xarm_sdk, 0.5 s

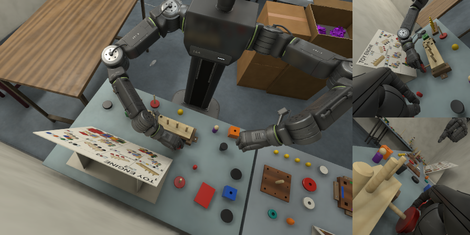R 532 -26 35, 4 28 -96, 8 96 28, 27, tips 12 13 104, 12 67 105, 5 38 53, -8 35 47, -18 35 43. L 506 203 206, 0 0 -100, -26 97 0, 0, tips 12 -31 104, 15 -40 105, 5 -37 57, -8 -35 51, -18 -33 46. Base. Camera 788 8 801, -45 -9 -89, -30 95 6
right.set_servo_cartesian([531.6, -26.5, 34.8, 163.7, 0.9, 174.8])
right.set_gripper_position(285)
right.move_thumb(12.1, 12.7, 104.3)
right.move_index(12.2, 66.7, 105.1)
right.move_middle(5.4, 37.8, 52.6)
right.move_ring(-8.4, 35.5, 47.0)
right.move_little(-18.3, 35.0, 42.7)
left.set_servo_cartesian([506.1, 203.1, 206.0, 179.9, -0.2, -165.0])
left.set_gripper_position(0)
left.move_thumb(11.6, -31.5, 103.6)
left.move_index(15.5, -40.2, 104.7)
left.move_middle(5.1, -36.7, 56.7)
left.move_ring(-8.2, -34.6, 50.8)
left.move_little(-18.0, -33.2, 45.8)
base.move(0.0, 0.0, 0.0)

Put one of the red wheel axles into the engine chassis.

right.set_servo_cartesian([497.8, -24.4, 34.6, 154.8, -11.2, 180.0])
right.set_gripper_position(123)
right.move_thumb(12.4, 31.6, 101.2)
right.move_index(14.2, 48.1, 101.5)
right.move_middle(5.4, 37.3, 53.2)
right.move_ring(-9.0, 36.1, 47.0)
right.move_little(-18.0, 35.0, 42.7)
left.set_servo_cartesian([505.7, 203.0, 206.1, 180.0, -0.2, -165.0])
left.move_thumb(12.0, -35.0, 102.7)
left.move_index(15.5, -40.6, 104.4)
left.move_middle(5.1, -36.7, 56.6)
left.move_ring(-8.2, -34.7, 50.7)
left.move_little(-17.7, -33.2, 46.5)
